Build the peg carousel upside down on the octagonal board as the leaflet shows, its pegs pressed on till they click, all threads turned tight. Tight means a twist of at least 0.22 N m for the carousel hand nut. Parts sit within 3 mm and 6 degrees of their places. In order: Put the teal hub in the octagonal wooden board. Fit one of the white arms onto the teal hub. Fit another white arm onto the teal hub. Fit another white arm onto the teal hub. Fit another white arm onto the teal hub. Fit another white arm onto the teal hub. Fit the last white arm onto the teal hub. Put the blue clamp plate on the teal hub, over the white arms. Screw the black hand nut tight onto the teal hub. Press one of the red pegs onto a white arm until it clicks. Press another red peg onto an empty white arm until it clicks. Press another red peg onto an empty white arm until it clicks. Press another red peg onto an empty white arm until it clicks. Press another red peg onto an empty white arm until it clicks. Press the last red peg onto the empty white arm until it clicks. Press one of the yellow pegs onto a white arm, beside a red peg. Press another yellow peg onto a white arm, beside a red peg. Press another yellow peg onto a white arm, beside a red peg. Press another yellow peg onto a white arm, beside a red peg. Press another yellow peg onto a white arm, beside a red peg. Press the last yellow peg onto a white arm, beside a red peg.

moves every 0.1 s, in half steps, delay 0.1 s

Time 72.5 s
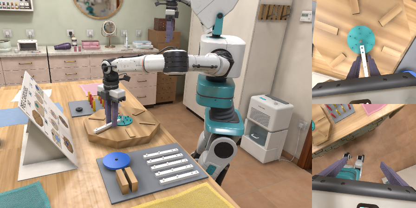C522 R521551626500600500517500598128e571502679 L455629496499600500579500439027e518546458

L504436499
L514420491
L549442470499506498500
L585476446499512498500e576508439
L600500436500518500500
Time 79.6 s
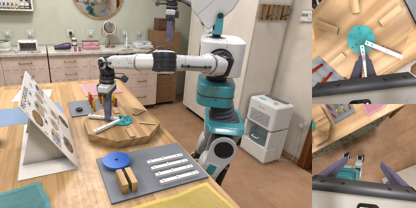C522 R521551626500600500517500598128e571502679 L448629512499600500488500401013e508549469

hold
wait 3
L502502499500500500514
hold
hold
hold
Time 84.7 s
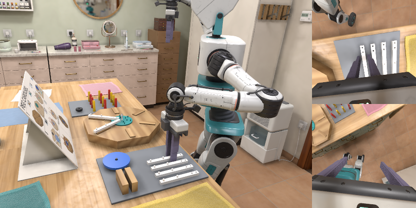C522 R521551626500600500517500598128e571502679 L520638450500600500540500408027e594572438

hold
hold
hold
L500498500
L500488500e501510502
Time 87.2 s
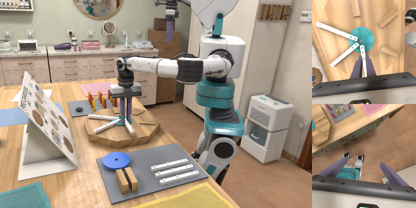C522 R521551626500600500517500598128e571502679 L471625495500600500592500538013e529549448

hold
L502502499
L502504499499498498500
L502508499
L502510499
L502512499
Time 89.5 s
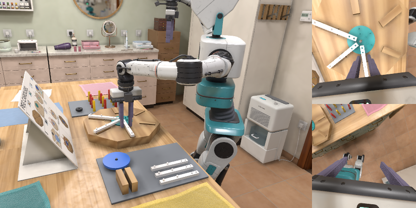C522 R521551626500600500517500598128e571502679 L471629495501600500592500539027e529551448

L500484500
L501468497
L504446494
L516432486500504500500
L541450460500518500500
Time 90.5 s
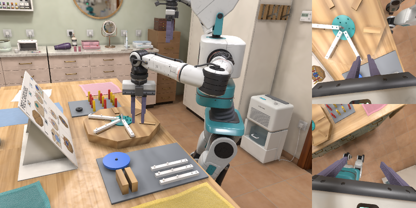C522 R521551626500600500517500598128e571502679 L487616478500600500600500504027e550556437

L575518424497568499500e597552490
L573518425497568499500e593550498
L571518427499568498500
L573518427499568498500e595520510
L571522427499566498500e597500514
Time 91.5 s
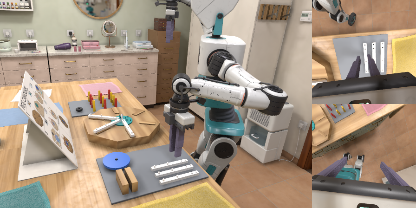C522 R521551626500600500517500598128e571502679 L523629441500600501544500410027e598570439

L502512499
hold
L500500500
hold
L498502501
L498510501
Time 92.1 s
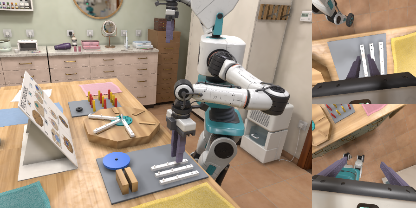C522 R521551626500600500517500598128e571502679 L524632440500600500541500409027e600570440

L498518501
L498522501
L499524503e498506501
L498518501500502500500e498508501
L498512501500502500473
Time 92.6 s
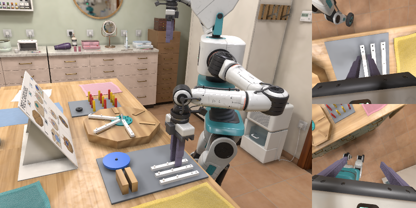C522 R521551626500600500517500598128e571502679 L524637441500600500541500409027e599570440

hold
hold
hold
hold
hold
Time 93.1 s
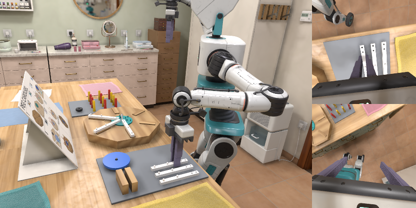C522 R521551626500600500517500598128e571502679 L524638441500600500540500408013e599571440

L500496500
L500484500
L495468508500502500500
L472456536500512500500
L450452563499524498500
L433456584499540498500e410484475
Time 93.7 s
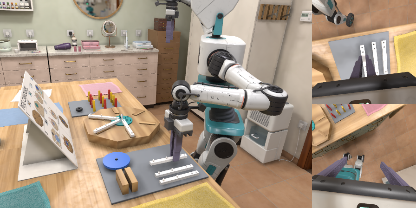C522 R521551626500600500517500598128e571502679 L521632444500600500537500407013e596569439

L426462595500554500500e399484479
L423466598501560502500
L423470598503562501500
L423474598502562499500
L421476599500560500500
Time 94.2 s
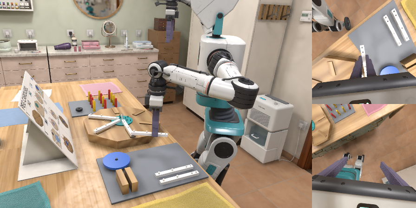C522 R521551626500600500517500598128e571502679 L502622469500600499488499401013e568562434

L422476601501560502500
L422476601503562501500
L421478599503562501500
L421480599501560502500e395464564
L422480601501560502500e400468575
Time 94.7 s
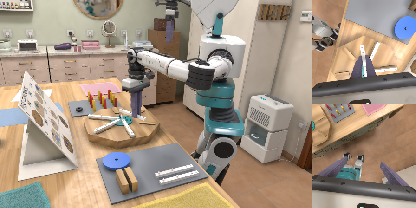C522 R521551626500600500517500598128e571502679 L481615496501600500436500424013e534552444

L422484601501556502500e410474580
L424494600501542502500e417480588
L430508589501528502500
L456540554501514502500
L482566519
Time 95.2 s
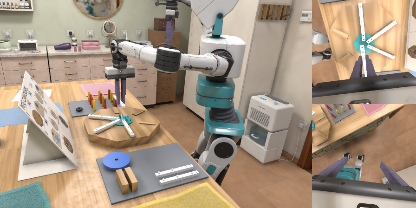C522 R521551626500600500517500598128e571502679 L460613523501600499409501459013e510546467

L497558499
L501536496
L499516498
hold
hold
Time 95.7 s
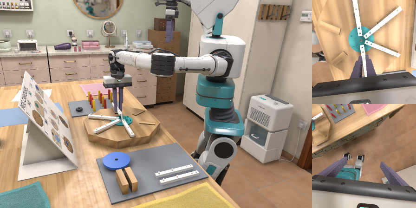C522 R521551626500600500517500598128e571502679 L458625525500600500408500460013e507551469

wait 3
L502502499
L502506499
L500510500
L500512500
L500512500
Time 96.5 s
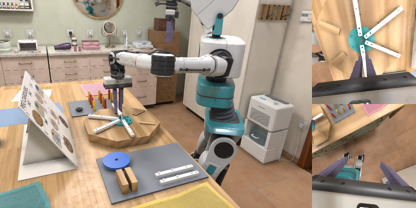C522 R521551626500600500517500598128e571502679 L458626525500600500408500460013e508551469

L500512500
L500512500
L500512500
L500510500
L500514500
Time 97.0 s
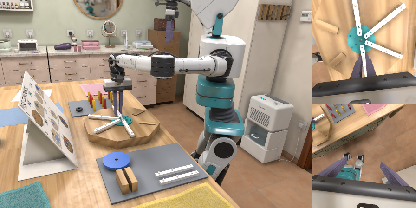C522 R521551626500600500517500598128e571502679 L458629525500600500408500460013e507552469

hold
L500502500
hold
hold
hold
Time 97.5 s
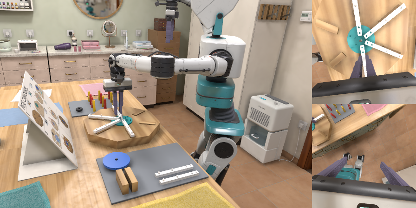C522 R521551626500600500517500598128e571502679 L458629525500600500408500460013e507553469

hold
hold
L500502500500500500514
hold
hold
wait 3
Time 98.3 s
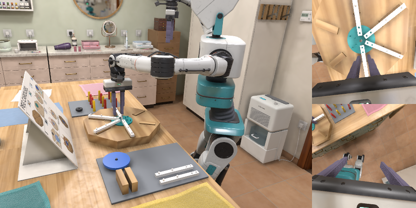C522 R521551626500600500517500598128e571502679 L458629525500600500408500460027e507553469

L500494500
L500482500
L501464497
L504436494
L514422484500498500500
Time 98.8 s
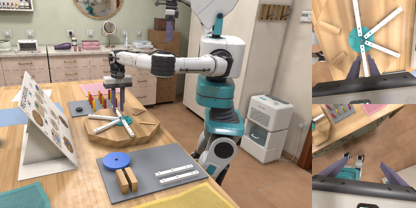C522 R521551626500600500517500598128e571502679 L458623525500600500408500460027e508551469

L537442450500490500500
L563474415500478500500
L573494401502464499500e584502414
L575504401501454497500
L575510402499448498500
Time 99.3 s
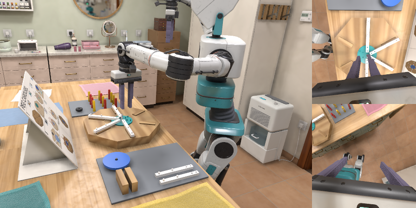C522 R521551625500600500517500598128e571502679 L472613507499600501418500442027e521548454

L576514400499448498500
L576516400499448498500
L575516401499448498500
L573516403499448498500
L575516402499448498500
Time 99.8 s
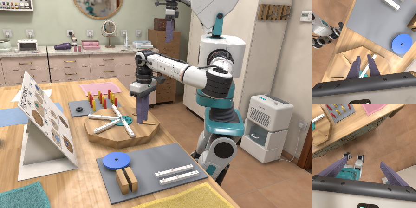C522 R521551626500600500517500598128e571502679 L492616480499600500455500411027e550557437

L575518401499448498500
L573520403499448498500e606534500
L573520403499448498500e603536509
L573520403499448498500e595532516
L571524404499450498500e589524521
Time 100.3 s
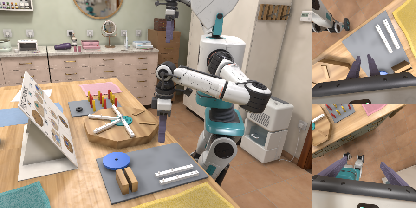C522 R521551626500600500517500598128e571502679 L512621453499600501503501400027e582567435

L571530408497452499500e579520524
L559530423497460499500
L546530439499470498500
L525528463499482498500
L510524486
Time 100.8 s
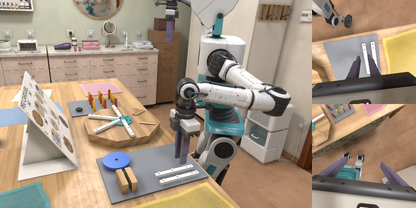C522 R521551626500600500517500598128e571502679 L528629432500600501540501408027e601571441

L501514497498500501500
L500504500
hold
hold
L498508501
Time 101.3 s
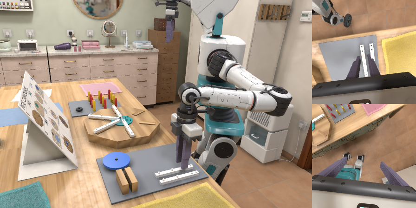C522 R521551626500600500517500598128e571502679 L528632432500600500540500409027e602571441

L499518503
L499524503e498506501
L499524503e498506501
L496518501e498506501
L498510501500500500473
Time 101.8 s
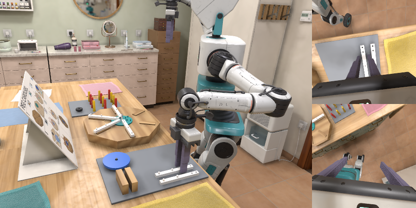C522 R521551626500600500517500598128e571502679 L528637432500600500540500408027e602572441

L500506500
L500502500
hold
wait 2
L500498500
L500488500
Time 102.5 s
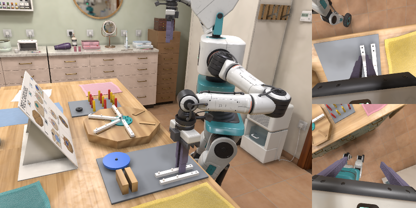C522 R521551626500600500517500598128e571502679 L528638432500600500540500408013e602572441

L497476503500502500500
L487466522500510500500
L474462546500522500500
L464466564500540500500e460492485
L456474573500556500500e449492482
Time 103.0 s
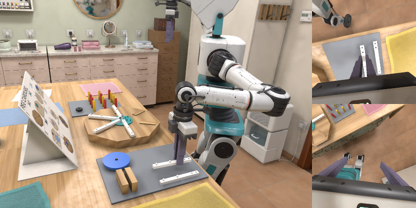C522 R521551626500600500517500598128e571502679 L525631437500600500533500405013e600571440

L454480578500566500500e444488482
L452484579502568499500e434482482
L453486581502570499500e426482484
L453486581500570500500e423480488
L451488582501570502500e421480493
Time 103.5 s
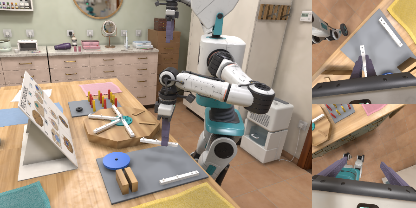C522 R521551626500600500517500598128e571502679 L512626458501600500473500404013e583567435

L453490581503570501500
L452490579502570499500
L453492581502568499500
L451492582501568502500
L453492581501570502500
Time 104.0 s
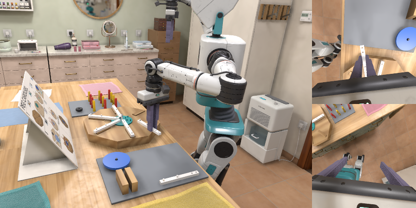C522 R521551626500600500517500598128e571502679 L500623480501600500419501441013e559559435

L453492581501570502500
L451492582503570501500
L453494581502570499500
L452496579500570500500
L452498579501568502500
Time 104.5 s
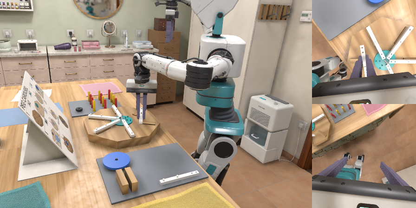C522 R521551626500600500517500598128e571502679 L487621502501600500400501504013e534552444

L454502578501566502500
L461508567501556502500e443488553
L469512554501544502500
L480514533503524501500
L492516513503510501500
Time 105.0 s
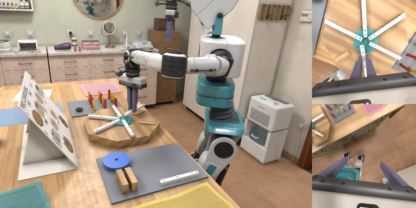C522 R521551626500600500517500598128e571502679 L475622522500600499417501556013e516549459

hold
hold
L499500498
hold
hold
hold
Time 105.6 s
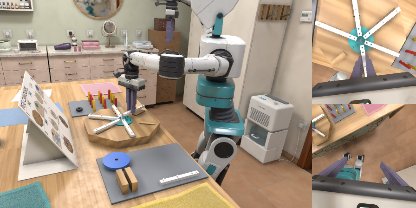C522 R521551626500600500517500598128e571502679 L474624523500600500420500560013e515550460

L502502499499498498500
L502506499
L502510499497498499500
L502512499
L500512500500500500500
L500512500
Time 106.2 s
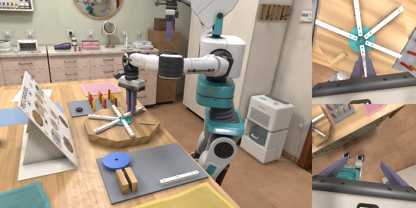C522 R521551626500600500517500598128e571502679 L475626523501600499419501559013e514550461

L500512500
L500512500
L500512500
L500514500
L500500500
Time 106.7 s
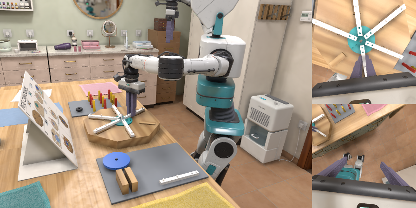C522 R521551626500600500517500598128e571502679 L475629523500600500419500559013e514551460

hold
hold
hold
hold
hold
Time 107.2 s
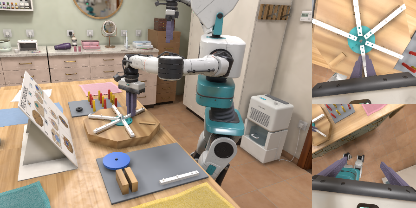C522 R521551626500600500517500598128e571502679 L475629523501600499419501559013e514551460

L500500500500500500514
hold
hold
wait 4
L500490500
L500478500
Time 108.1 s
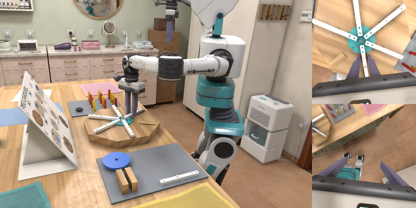C522 R521551626500600500517500598128e571502679 L475629523501600500419501559027e514551460

L503454497
L505432492500498500500
L520440467500486500500
L536462436500472500500
L547486417500454500500
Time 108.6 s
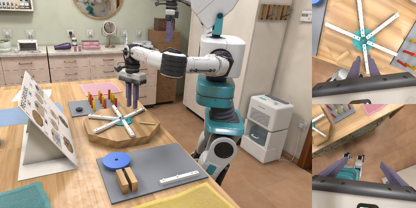C522 R521551626500600500517500598128e571502679 L477616520500600500417500555027e518548457

L550500414499440498500
L551506413499434498500
L550510414500432500500
L551512413499432498500
L551512413499432498500
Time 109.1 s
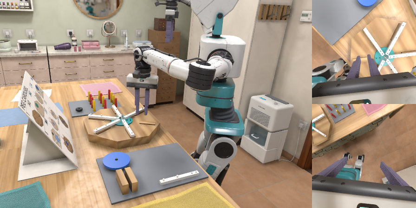C522 R521551626500600500517500598128e571502679 L490615497500600500400500504027e540553441

L550510414499432498500
L550510414497432499500
L549510412497432499500e596534489
L549510412500432500500e590536497
L550510414500432500500e591538503
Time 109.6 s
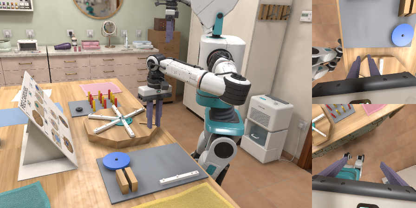C522 R521551626500600500517500598128e571502679 L503618473500600500418500443027e567562434

L551510413497432499500
L550510416499434498500
L551512413499434498500e573502514
L551510413497432499500e571482515
L549510412497432499500e563482515
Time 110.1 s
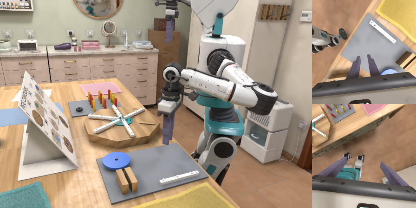C522 R521551626500600500517500598128e571502679 L517621450500600501469501405027e590568437

L548514415498432501500
L547518417498434501500
L541526430500444500500
L530536447500458500500
L519534470497476499500
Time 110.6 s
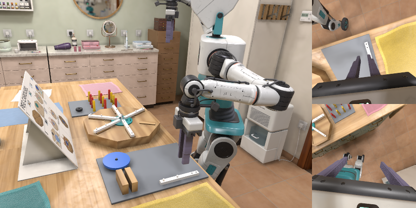C522 R521551626500600500517500598128e571502679 L530626427500600501530501405027e603566441

L507526489497490499500
L501514497e503506501
Le498510501
hold
hold
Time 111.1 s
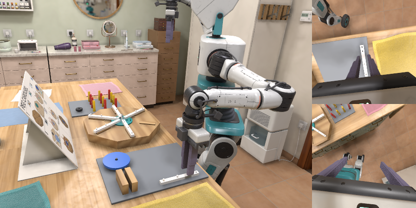C522 R521551626500600500517500598128e571502679 L532632423500600500541500409027e605568442

L499510503
L497518503
L498524501
L498526501
L498520501
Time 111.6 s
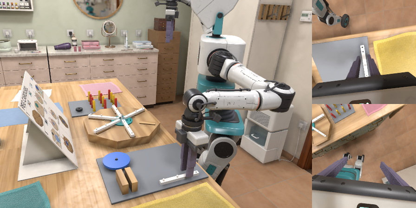C522 R521551626500600500517500598128e571502679 L532635423500600500541500409027e605568442

L498512501500502500473
hold
hold
L500500500
hold
